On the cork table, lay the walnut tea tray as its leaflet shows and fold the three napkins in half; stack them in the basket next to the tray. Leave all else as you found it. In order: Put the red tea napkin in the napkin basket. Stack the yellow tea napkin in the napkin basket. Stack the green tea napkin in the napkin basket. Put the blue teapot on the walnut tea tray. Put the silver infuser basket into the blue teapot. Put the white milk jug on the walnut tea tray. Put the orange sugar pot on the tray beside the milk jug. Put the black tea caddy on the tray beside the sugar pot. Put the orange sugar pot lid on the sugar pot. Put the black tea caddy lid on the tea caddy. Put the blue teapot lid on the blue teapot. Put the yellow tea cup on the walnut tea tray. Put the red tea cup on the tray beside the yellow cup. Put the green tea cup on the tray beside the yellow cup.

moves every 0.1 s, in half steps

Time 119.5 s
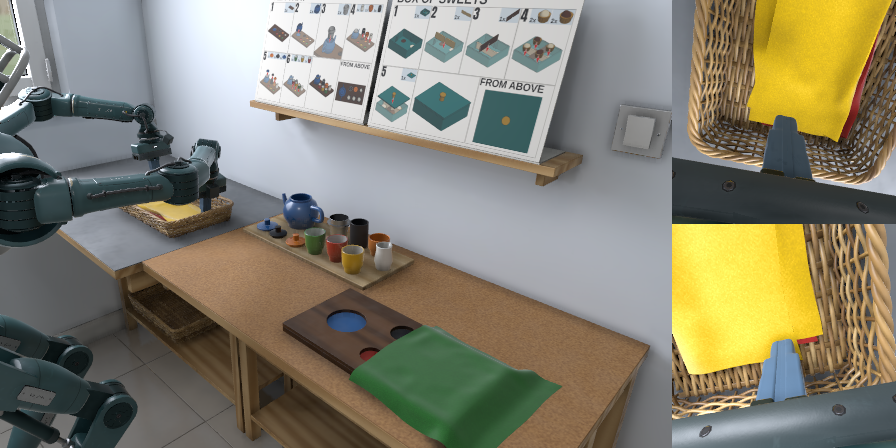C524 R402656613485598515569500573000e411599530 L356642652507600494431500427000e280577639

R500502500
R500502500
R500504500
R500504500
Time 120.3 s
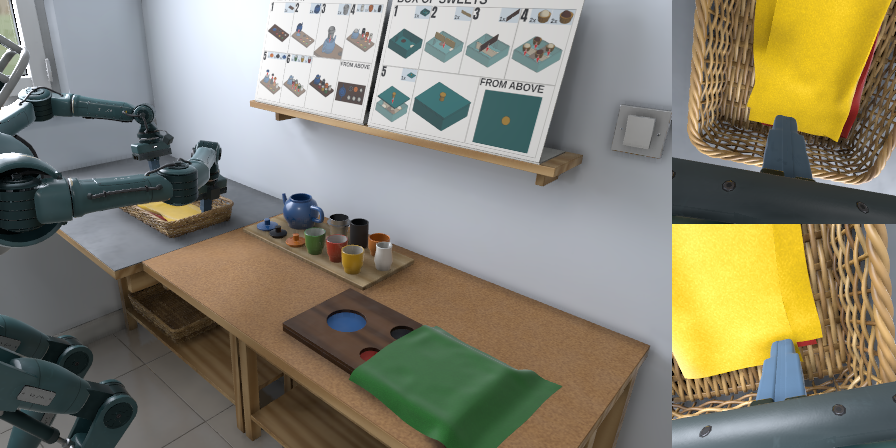C524 R402657614485598515569500573000e411600531 L356642652507600494431500427000e280577639

R502504506
R503504507
R503504507
R502504506
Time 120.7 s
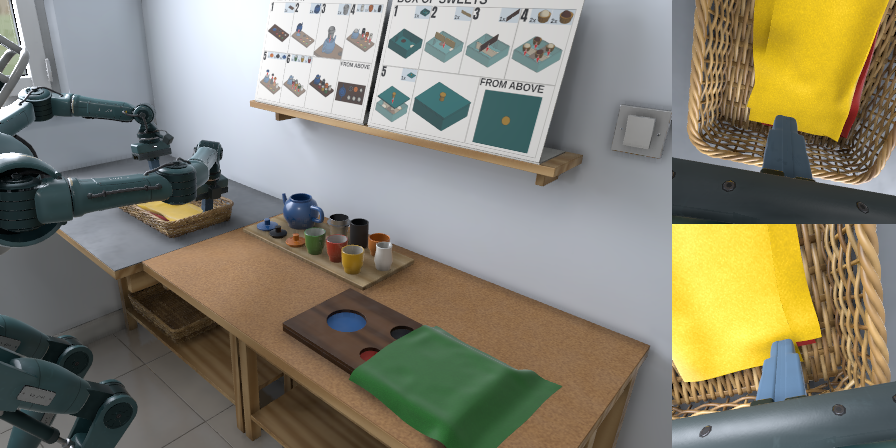C524 R402657615485598515569500573000e410600532 L356642652507600494431500427000e280577639

R502504506
R503504507
R505504507
R505502507
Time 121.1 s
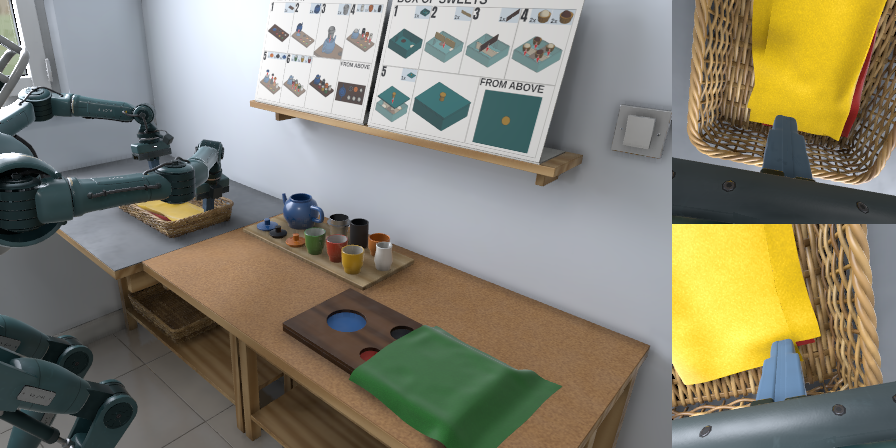C524 R403657617485598515569500573000e409600533 L356642652507600494431500427000e280577639

R503502507
R503504507
R502502506
R502502506
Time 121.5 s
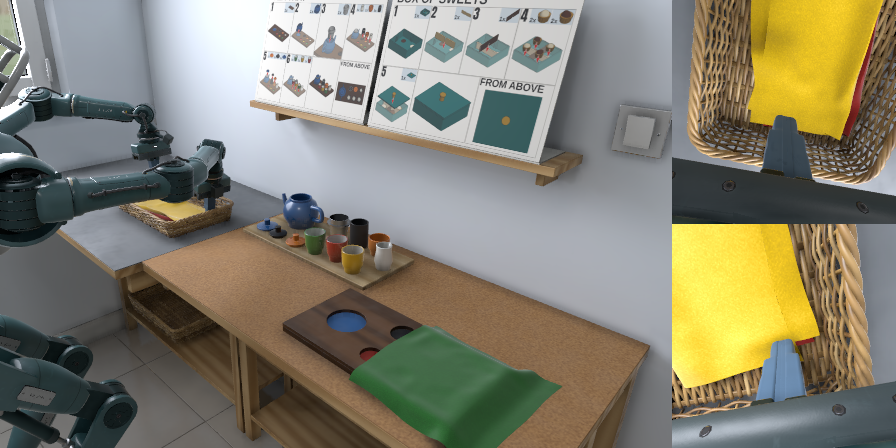C524 R404657618485598515569500573000e407600535 L356642652507600494431500427000e280577639

R502504506
hold
R501502502
hold
hold
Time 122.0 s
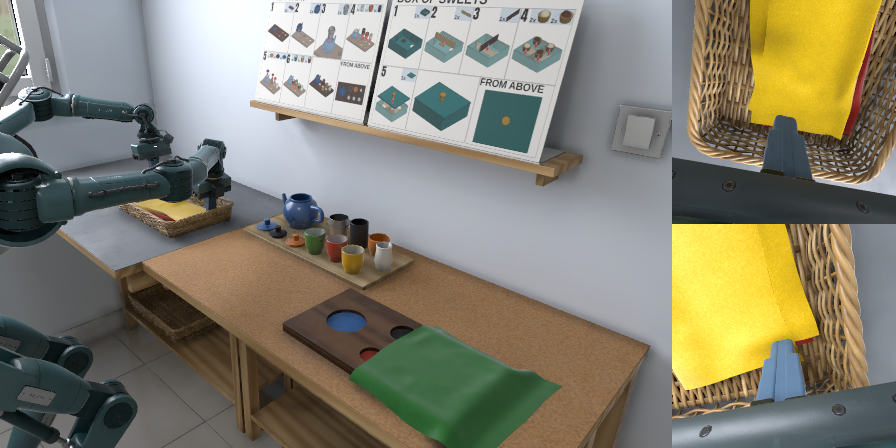C524 R404657619485598515569500573000e407600536 L356642652507600494431500427000e280577639

hold
R500496500 L499496498
R500486500500502500510 L497492497500500500510
R500472500500502500508 L493488494500500500508
R499464498500500500508 L492484491500500500512
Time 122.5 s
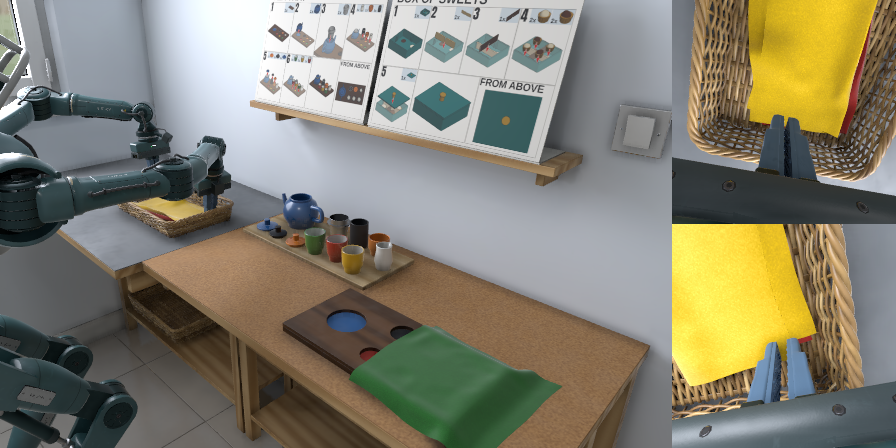C524 R404654619485598515569500572010e407598535 L355640651507600494431500427006e278576639

R496460495 L491482489
R491456495497500499508 L488480488501502502511
R484456489497500497500 L488478488
R479460483497500497506 L488478488500500500506
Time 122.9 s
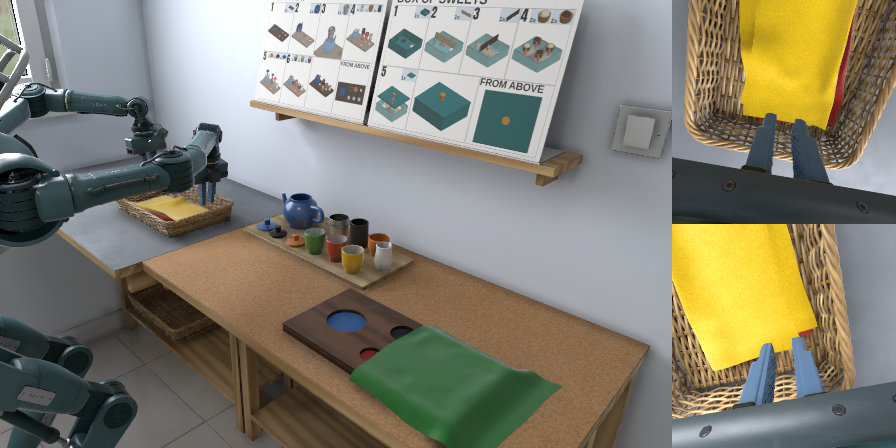C524 R402645617486598514569500572018e408593534 L353636649506600494431500428017e276574639

R477464477497500497500 L488478488
R475464478497500497506 L490478487500500500506
R473466477497500497500 L490478487e489482496
R473464477496500495505 L489478490500500500505
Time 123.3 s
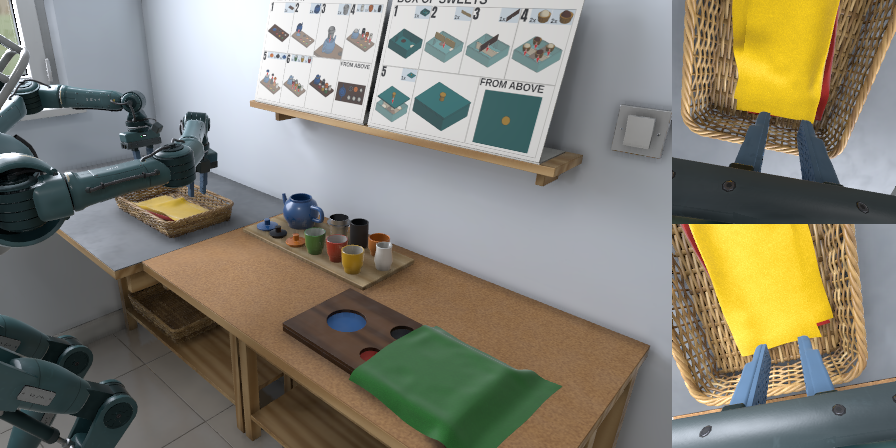C524 R397637612489599511569500572029e410589531 L350631646506600494431500428029e273571638

R473464477 L489478490
R473464479497500497506 L488478488498500501506
R474466476495500498500 L490478487
R473466479495500498504 L490478487500500500504
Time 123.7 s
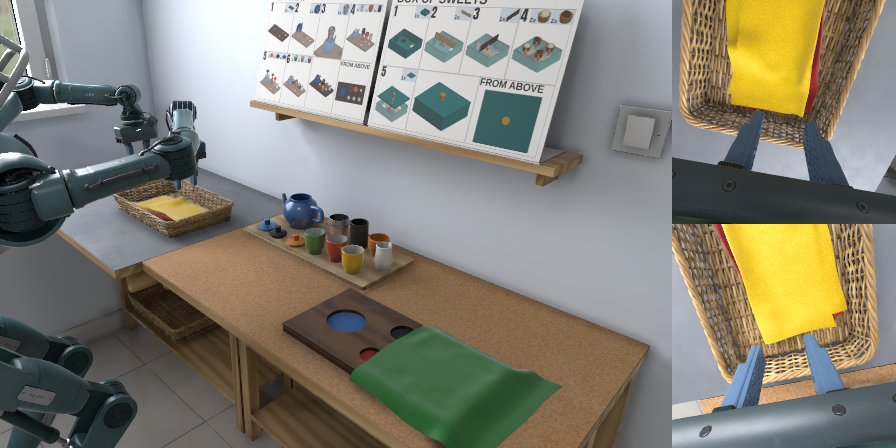C524 R392630608491599509569500572040e411584529 L348627643506600494431500427040e270568638

R476468480497500497500 L491480489
R479472483497500497500 L490484491
R486480487497500497500 L492488492
R488486492 L496490495
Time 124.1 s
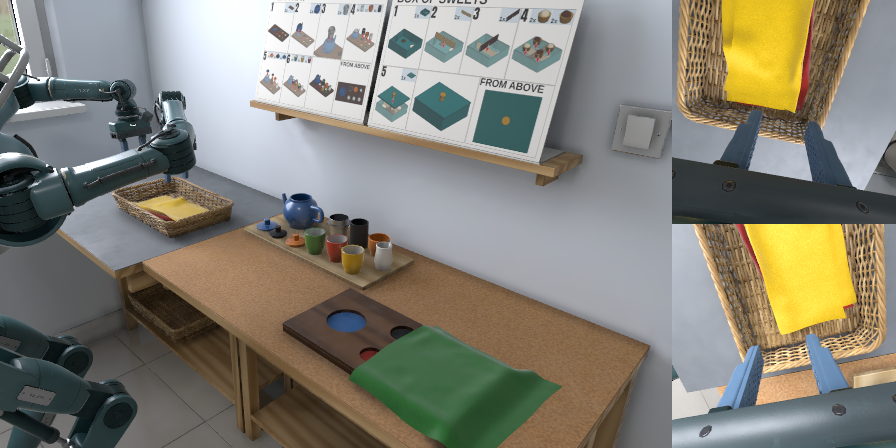C524 R387623604493600506569500572044e411580528 L346622641507600494431500427044e268567637

hold
R499498498500500500503 L500498500501502502503
hold
L500500500500500500500
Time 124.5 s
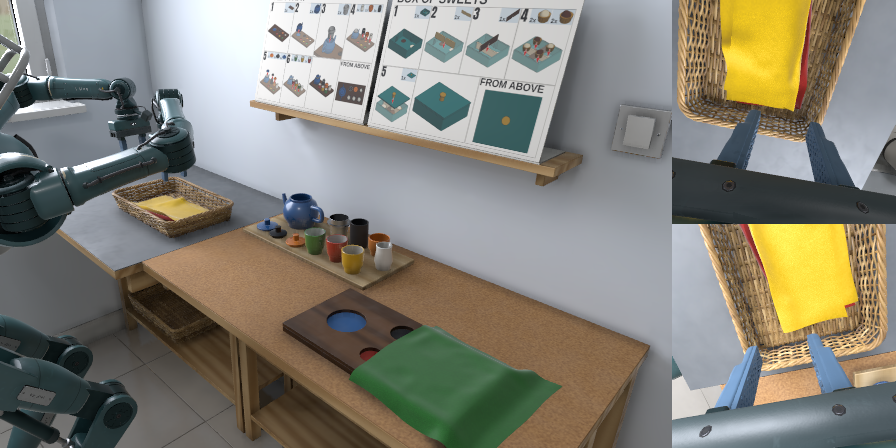C524 R386622603494600506569500572047e411579528 L346621641506600494431500428047e268567637

hold
hold
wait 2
B500499500
B500497500
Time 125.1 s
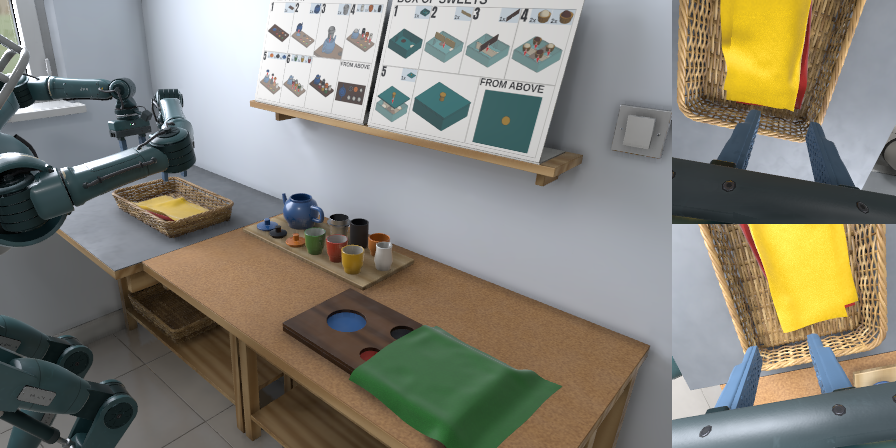C524 R386622603494600506569500572047e411579528 L346621640506600494431500428047e268567637

B500495500
L502500499 B500494500
B500493500
B500492500
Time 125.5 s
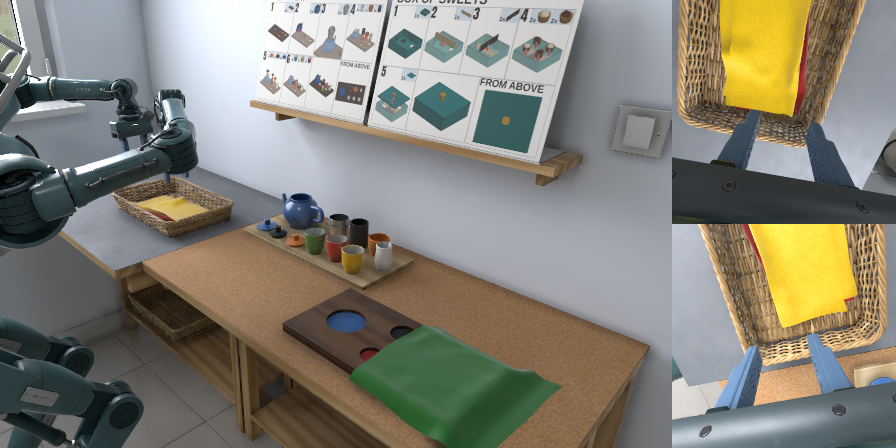C524 R388622601494600506569500572047e413579526 L348621638506600494431500428047e270567635

B500491500
B500489500
B500487500
B500486500
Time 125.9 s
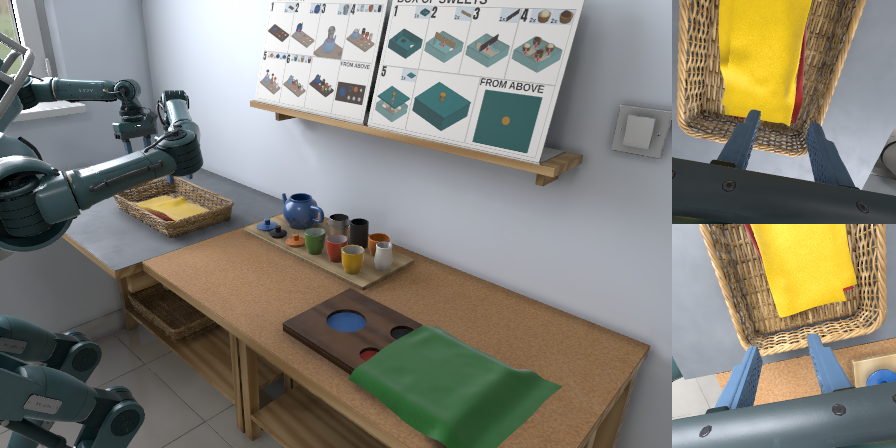C524 R392622597494600506569500572047e416579523 L352621635506600494431500428047e273567632

B500485501
B500484501
B500483500
L500500500 B499481500
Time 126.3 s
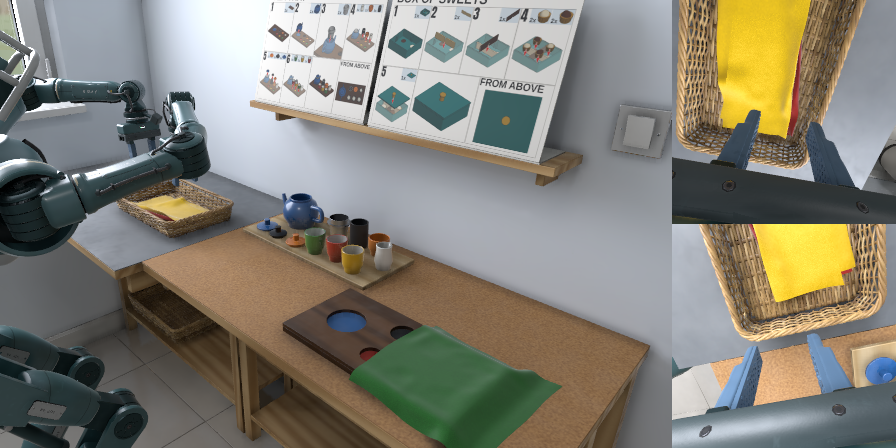C524 R397622592494600506569500572047e421579518 L357621630506600494431500428047e278567627

B499480500
B500479500
B500478500
R500502500 B500476501
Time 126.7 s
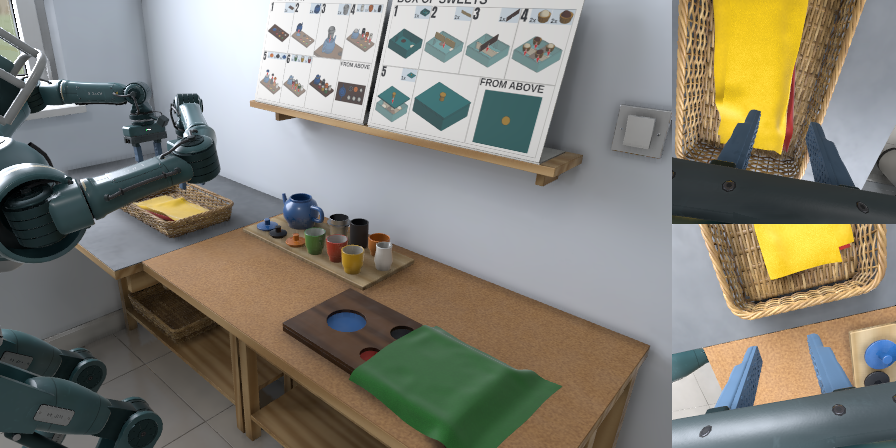C524 R404622585494600506569500572047e428579512 L364622623506600494431500428047e285567620

B500475501
B500474500
B500473500
B500472500
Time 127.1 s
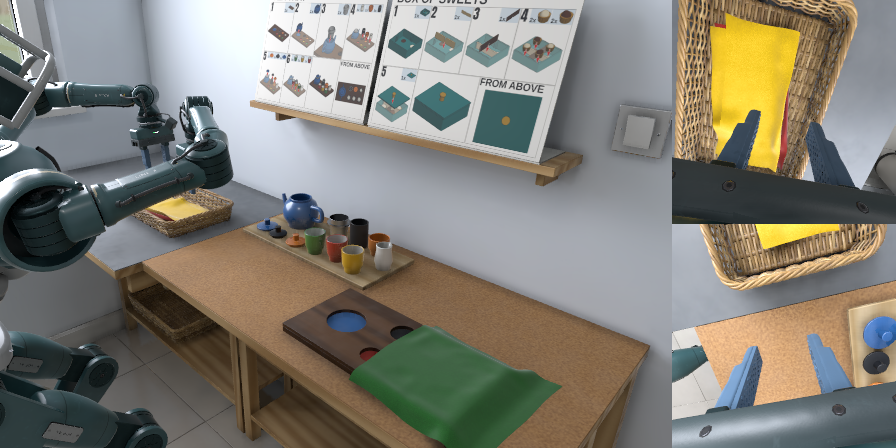C524 R412622577494600506569500572047e436580504 L372621615506600494431500427047e293567612

B499471500
B499470501
B500469501
B500468500
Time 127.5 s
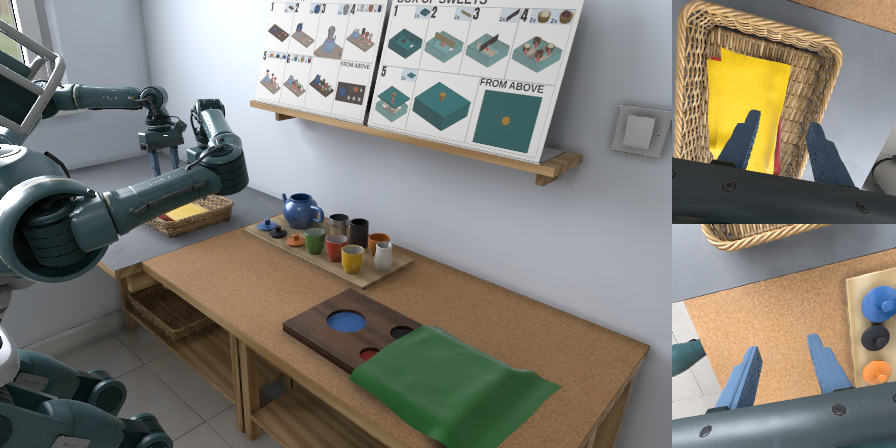C524 R421622568494600506569500572047e446580494 L381621605506600494431500427047e302567603

B500467500
B500467501
B500466501
B499465500
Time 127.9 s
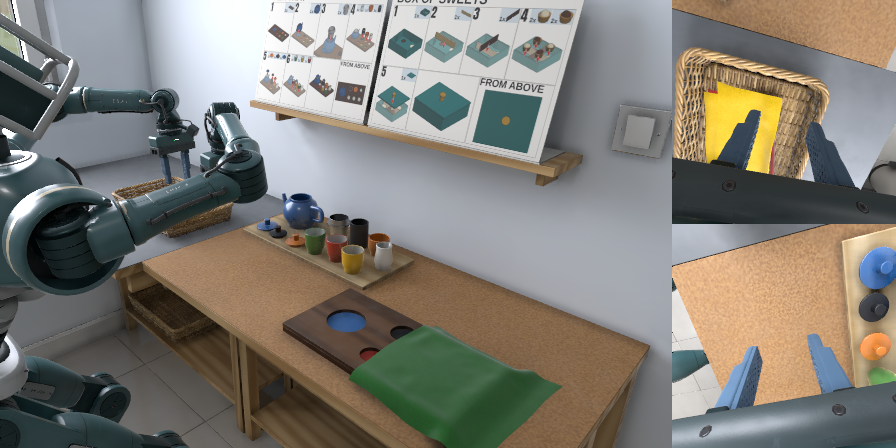C524 R432622557494600506569500572047e456580484 L392622595506600494431500427047e312567592

B499464500
B500464500
B500464501
B500463501
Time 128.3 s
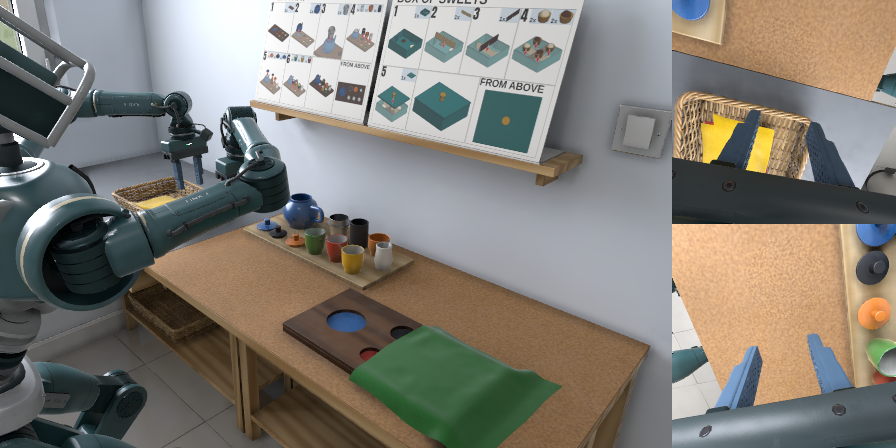C524 R443622546494600506569500573047e468580473 L403622584506600494432500427047e324567581

B500462501
B500461500
B499461500
B499461500
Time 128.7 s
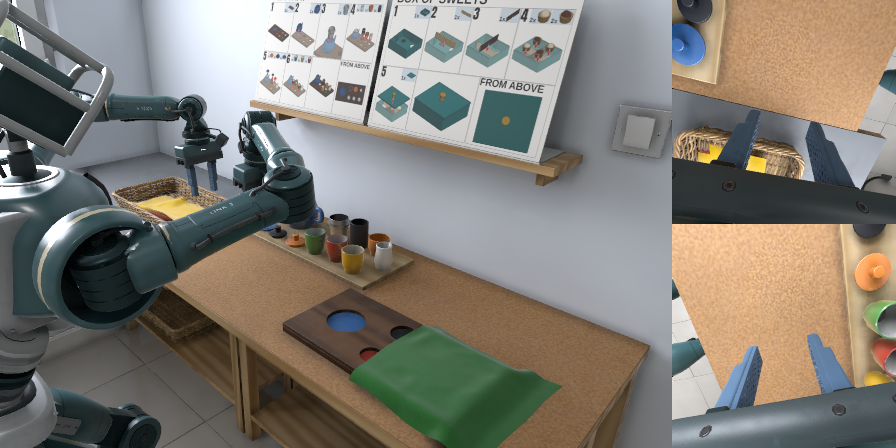C524 R456622534494600506569500573047e480580461 L416621571506600494432500427047e336567569

B500461501
B500460501
B500460501
B500460500
